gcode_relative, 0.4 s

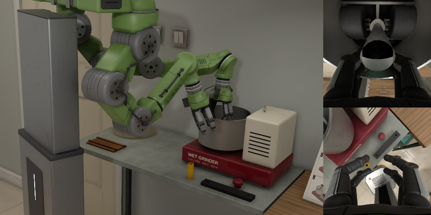R 417 -174 238, 30 -16 -94, -46 -89 0, 31, tips 19 -24 146, 18 23 145, -18 23 145, -18 -23 145. L 578 -70 198, -11 -3 -99, 29 -96 0, 12, tips 19 13 145, 18 -15 147, -18 -15 147, -18 14 146. Base. Camera -639 -1288 784, 58 76 -30, 80 -60 3

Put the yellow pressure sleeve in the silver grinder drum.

T1 G91 G1 X-4.3 Y23.4 Z-33.2 A2.5 B-1.0 C-0.6 S36.8
T1 M100 (thumb) 0.0 -12.0 4.6
T1 M100 (index) 0.0 18.6 7.6
T1 M100 (middle) 0.0 18.7 7.2
T1 M100 (ring) 0.0 -18.6 7.5
T2 G91 G1 X-0.5 Y1.2 Z30.3 A-0.1 B-0.3 C0.0 S18.8
T2 M100 (thumb) 0.0 1.1 0.2
